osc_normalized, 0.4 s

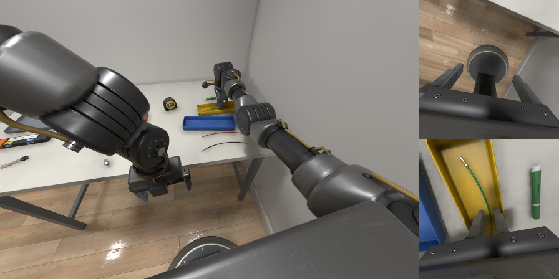R 779 -255 24, 15 -1 -99, 99 -5 15, 22. L 313 53 99, 0 0 -100, 0 -100 0, 110. Camera 127 -21 487, 65 -18 -74, -26 -97 0

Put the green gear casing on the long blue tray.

[-0.005, 0.001, -0.052, 0.000, 0.000, 0.000, 0.59, 0.000, 0.000, 0.000, 0.000, 0.000, 0.000, -1.00]
